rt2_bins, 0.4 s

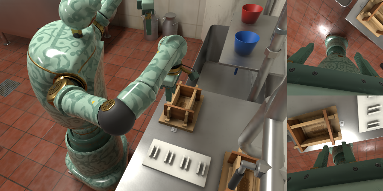R 475 -187 167, 1 0 -100, -37 -93 -1, 36. L 396 111 299, 0 0 -100, 0 -100 0, 110. Base. Camera 419 -761 758, -6 69 -72, 100 2 -6

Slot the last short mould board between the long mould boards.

0 118 128 133 128 128 128 172 128 128 128 128 128 128 0 128 128 128
